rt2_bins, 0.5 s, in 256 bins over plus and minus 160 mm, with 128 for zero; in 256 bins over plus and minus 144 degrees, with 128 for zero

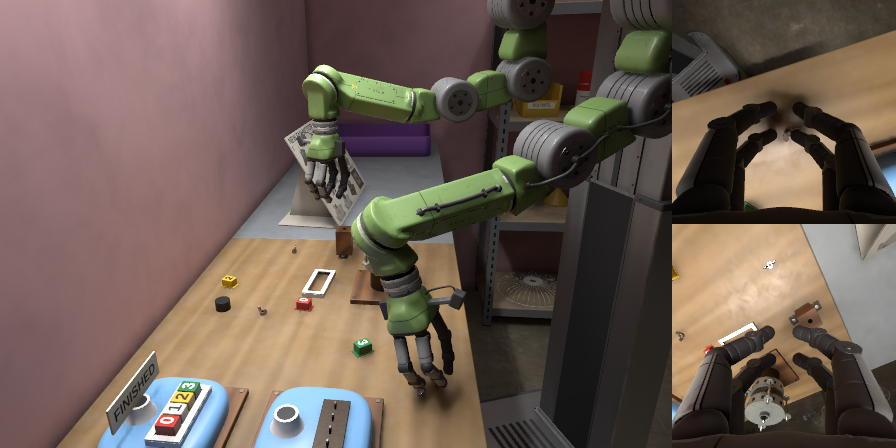R 530 -237 174, 0 0 -100, -80 -60 0, 19, tips 19 -17 146, 18 18 146, -18 18 147, -18 -18 147. L 481 293 36, -26 23 -94, 66 76 0, 17, tips 18 17 147, 18 -16 146, -18 -16 147, -18 16 147. Base. Camera 768 906 563, -20 -91 -37, -97 23 -4

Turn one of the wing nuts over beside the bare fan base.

0 128 128 128 128 128 128 216 128 128 128 128 128 128 128 128 128 128 128 128 128 128 144 128 128 128 216 128 128 128 128 128 128 128 128 128 128 128 128 128 128 128
